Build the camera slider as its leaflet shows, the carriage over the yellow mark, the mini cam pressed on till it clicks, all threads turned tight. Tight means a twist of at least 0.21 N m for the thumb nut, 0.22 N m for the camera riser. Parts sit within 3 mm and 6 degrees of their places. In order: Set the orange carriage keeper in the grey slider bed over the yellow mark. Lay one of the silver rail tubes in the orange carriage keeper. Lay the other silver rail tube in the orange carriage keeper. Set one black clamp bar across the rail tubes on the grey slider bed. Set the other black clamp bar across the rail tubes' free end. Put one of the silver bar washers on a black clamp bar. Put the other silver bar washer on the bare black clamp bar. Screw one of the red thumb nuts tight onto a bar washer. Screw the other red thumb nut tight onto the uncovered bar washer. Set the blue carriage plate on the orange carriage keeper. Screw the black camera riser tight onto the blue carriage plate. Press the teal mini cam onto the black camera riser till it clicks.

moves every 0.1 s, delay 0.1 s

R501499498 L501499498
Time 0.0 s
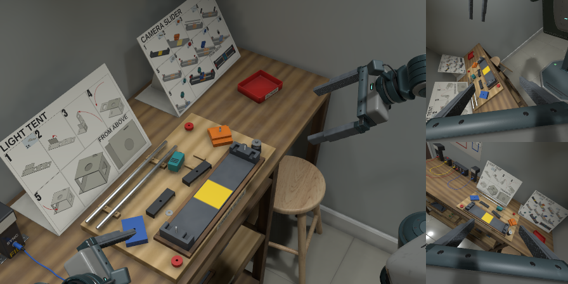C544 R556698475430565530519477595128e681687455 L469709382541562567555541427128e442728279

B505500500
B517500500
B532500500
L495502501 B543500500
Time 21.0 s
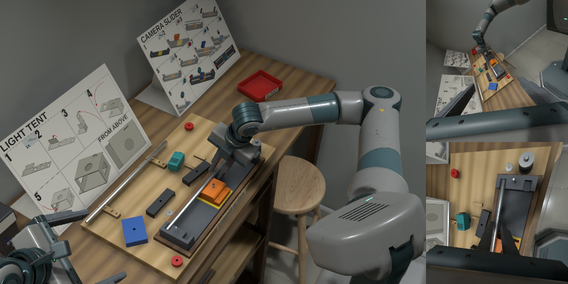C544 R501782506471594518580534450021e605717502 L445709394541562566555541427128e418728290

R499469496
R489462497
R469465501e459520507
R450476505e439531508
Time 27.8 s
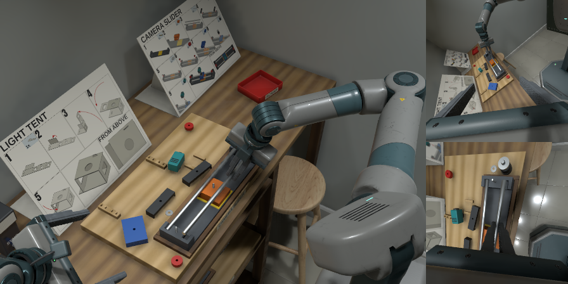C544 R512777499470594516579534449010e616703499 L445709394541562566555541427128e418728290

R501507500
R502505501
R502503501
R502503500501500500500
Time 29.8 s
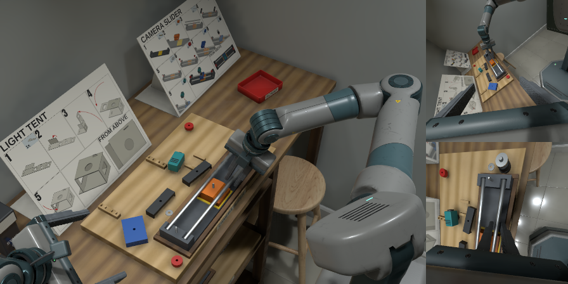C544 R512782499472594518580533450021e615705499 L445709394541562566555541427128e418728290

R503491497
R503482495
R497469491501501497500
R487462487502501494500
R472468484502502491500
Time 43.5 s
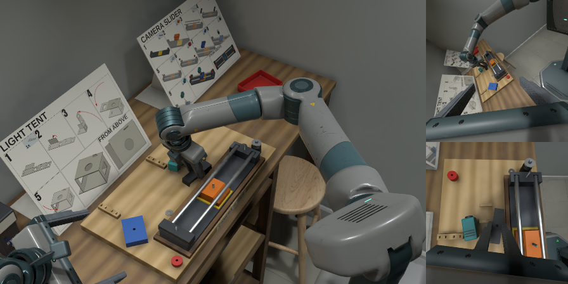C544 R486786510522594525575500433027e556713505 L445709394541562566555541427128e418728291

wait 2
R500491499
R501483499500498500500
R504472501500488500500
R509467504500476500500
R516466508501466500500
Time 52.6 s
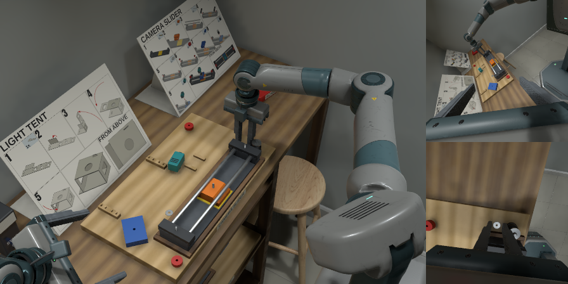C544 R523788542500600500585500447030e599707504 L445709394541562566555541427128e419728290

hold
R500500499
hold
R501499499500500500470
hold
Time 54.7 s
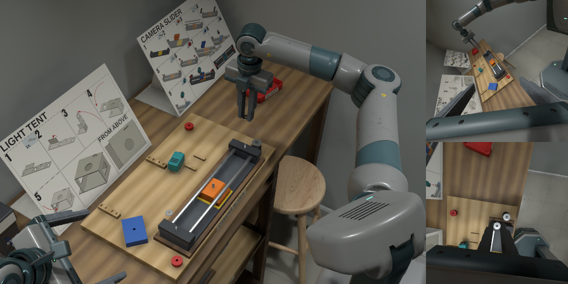C544 R523754538499600500585501447019e600702504 L445709394541562566555541427128e419728290

R500497466
R501534473
R501549484
R501543491
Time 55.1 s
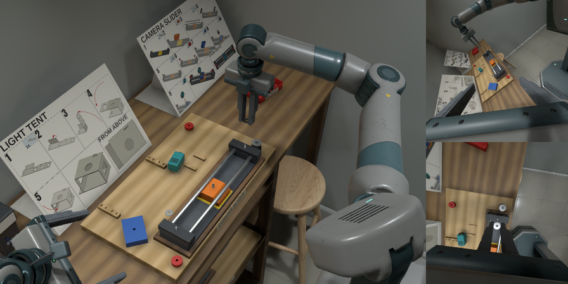C544 R523754528500600501585500447019e602701503 L445709393541562566555541427128e418728290

R500526496
R500513497
R500505498
R500502499
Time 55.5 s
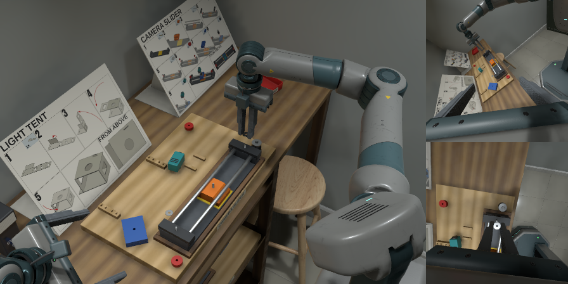C544 R523763527500600500585500447019e604703503 L445709394541562566555541427128e418728290

R501501499
hold
hold
hold
hold
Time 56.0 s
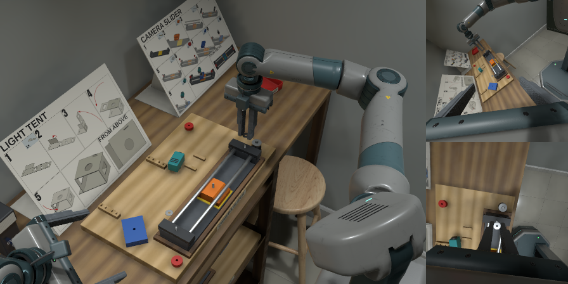C544 R523764527500600500585500447019e604703503 L445709394541562566555541427128e418728290

R500502499
R500507499
R500517499
R500523499
R501520499
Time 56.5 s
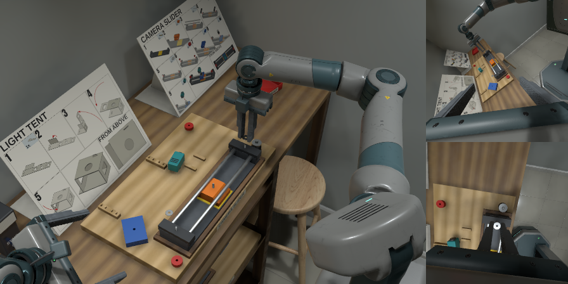C544 R523768527500600500585500447019e604704503 L445709394541562566555541427128e418728290

R501513499
hold
hold
hold
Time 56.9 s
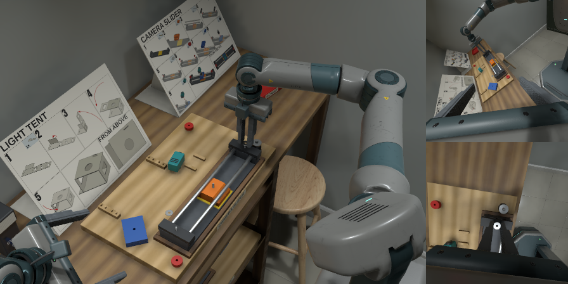C544 R523772527500600500585500447019e605705503 L445709394541562566555541427128e418728290

hold
R500499499
R500500499
R500501499
R500503499
R500505499
R500506499
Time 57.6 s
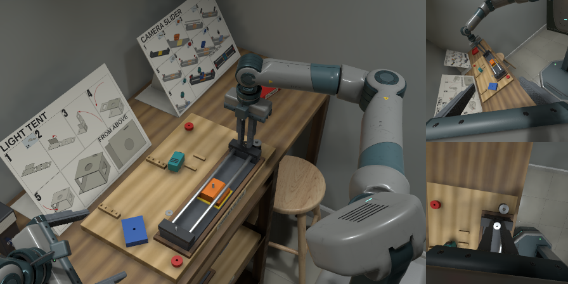C544 R523773527500600500585500447019e604705503 L445709394541562566555541427128e418728290

R500505499
R501504499
R501503498
R501502498
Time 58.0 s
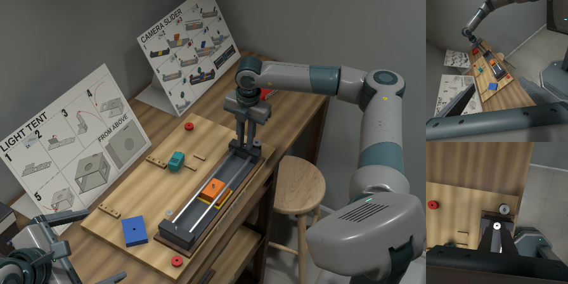C544 R522775527500600500585500447019e604705503 L445709394541562566555541427128e418728290

hold
hold
R500499499
hold
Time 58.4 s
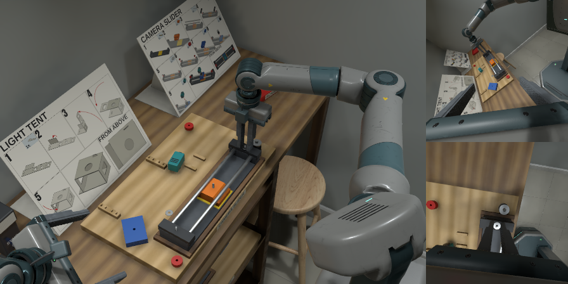C544 R523776527500600500585500447019e604705503 L445709394541562566555541427128e418728290

hold
R500499499500500500516
hold
hold
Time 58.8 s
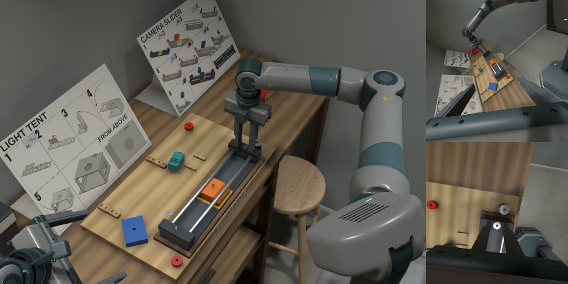C544 R522776527500600500585500447035e604705503 L445709394541562566555541427128e418728290

hold
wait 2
R501491499
R499483497500498500500
R488477487501490500500
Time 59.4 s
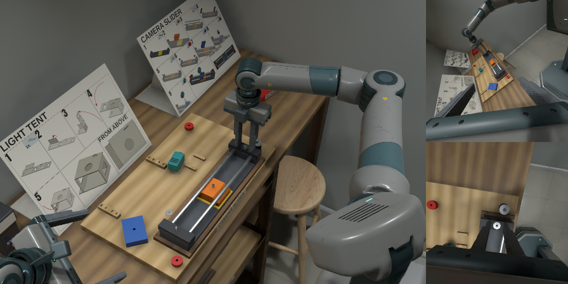C544 R523775527500600500585500447035e604705503 L445709394541562566555541427128e418728290

R475477474501480500500
R460484461500468500500e467496509
R452493453500461500500e457497510
R447501448500456500500e450498510
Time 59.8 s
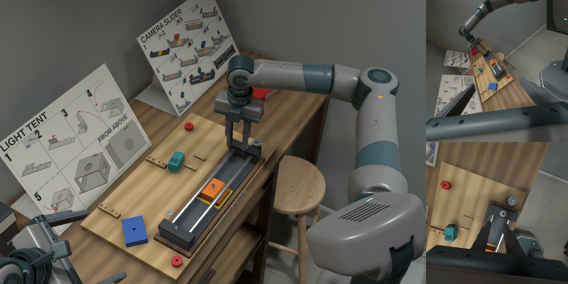C544 R514769519500600500595500469035e600704504 L445709394541562566555541427128e418728290

R446507446500455500534e446501508
R446509446500455500500e443502506
R446510447499455500500e439503503
R446511446499455500500e437505500
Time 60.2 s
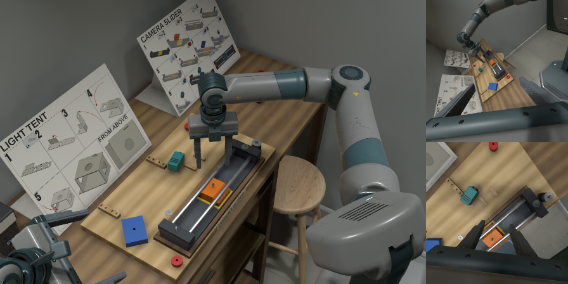C544 R496771502500600501598499520069e583704506 L445709394541562566555541427128e418728290

R446512447499455500500e437505498
R446513446500455501500e435505494
R448512449500456501500
R457509457500464501500
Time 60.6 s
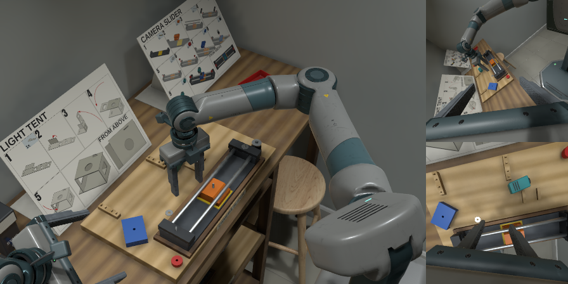C544 R478776485501600500575499566069e563705506 L445709394541562566555541427128e418728290

R469506469500474501500
R483503482500486501500
hold
hold
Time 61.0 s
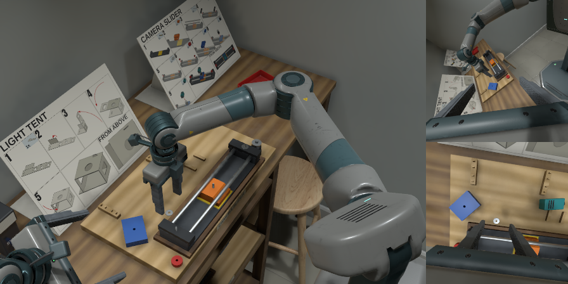C544 R468778475500600501553499585069e549707503 L445709394541562566555541427128e418728290

hold
R501499499500500500500
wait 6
R501507500500500500466
R501516500
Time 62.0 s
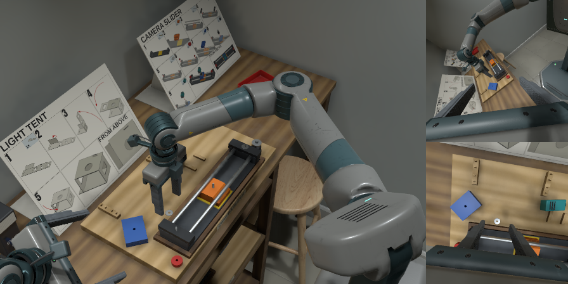C544 R468778475500600500553500585069e548707503 L445709394541562566555541427128e418728290

R501523500
R500524499
R500520499
R501515499
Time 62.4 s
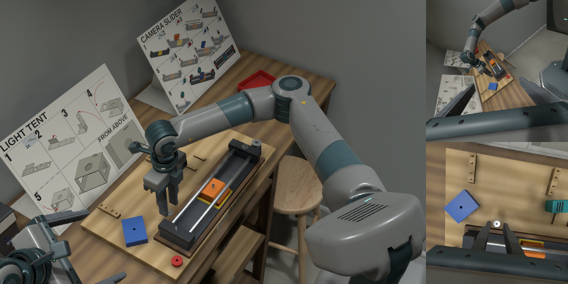C544 R468785475500600500553500585035e548710503 L445709394541562566555541427128e418728290

R501510499
R501506499
hold
R500500499
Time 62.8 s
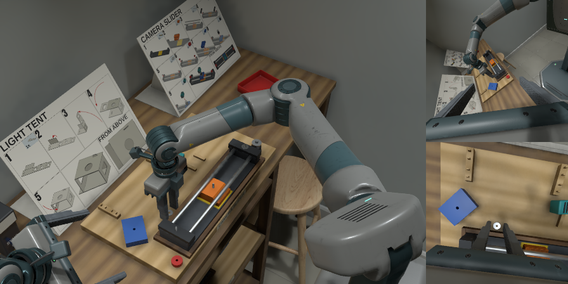C544 R468789475500600500553500585035e548712503 L445709394541562566555541427128e418728290

R500500499500500500465
hold
hold
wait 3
R501493499
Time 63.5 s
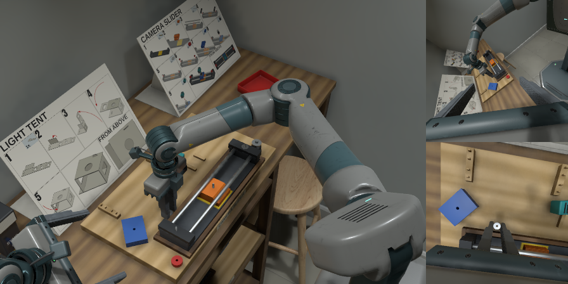C544 R468789475500600500553500585021e548712503 L445709394541562566555541427128e418728290

R502484498
R503470493
R505459485
R507451473e495477500
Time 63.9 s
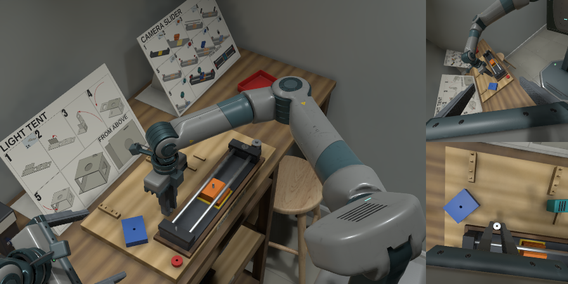C544 R468784474500600500553500585021e548710503 L445709394541562566555541427128e418728290

R510449463
R513452453
R515459448
R514473453
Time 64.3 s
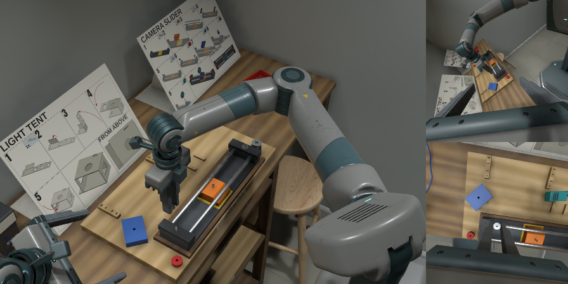C544 R471768463499600501553500585021e547703503 L445709394541562566555541427128e418728290

R511486464
R506496479
R503501490
R502503496
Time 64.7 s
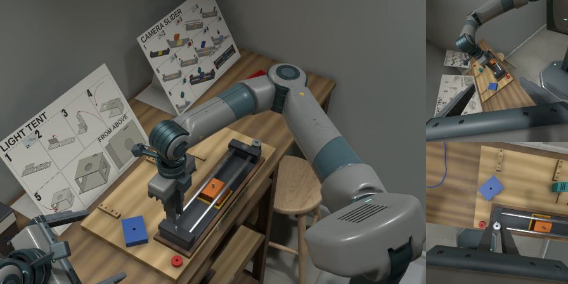C544 R474763452500600501553500585021e543700502 L445709393541562566555541427128e418728290

hold
R501501499
hold
hold
hold
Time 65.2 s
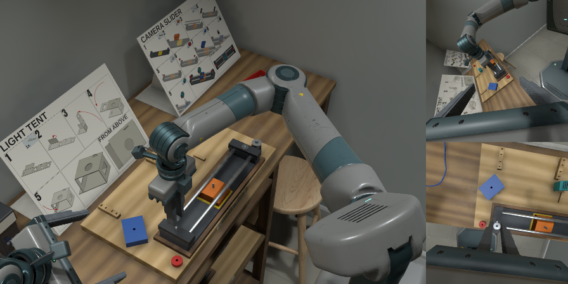C544 R475764451500600500553500585021e543700502 L445709394541562566555541427128e418728290

hold
R500503499
R500508500
R500517500
R500523500
R501521499
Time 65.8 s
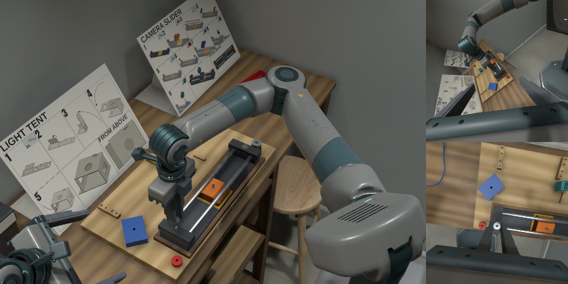C544 R474766451500600500553500585021e543702502 L445709393541562566555541427128e418728290

R501514499
hold
hold
hold
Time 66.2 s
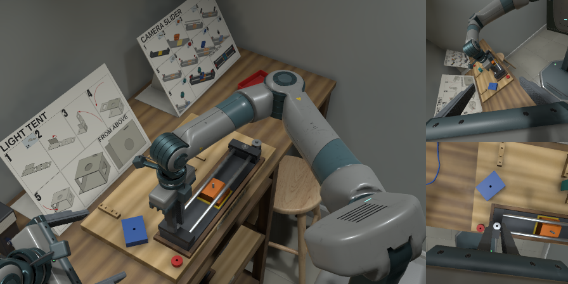C544 R474772451500600500553500585021e543705502 L445709394541562566555541427128e418728290

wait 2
R501500499
R501502499
R501504499
R500505500
R500506500
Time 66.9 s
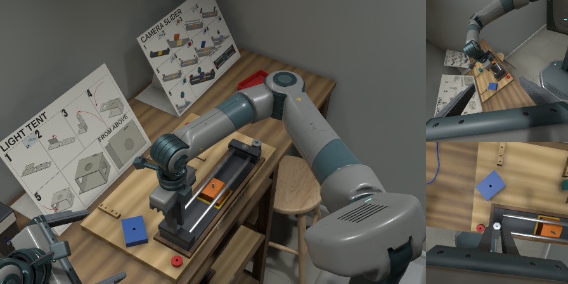C544 R475773451500600500553500585021e543705502 L445709394541562566555541427128e418728290

R500506500
R501505499
R501504499
R501503499
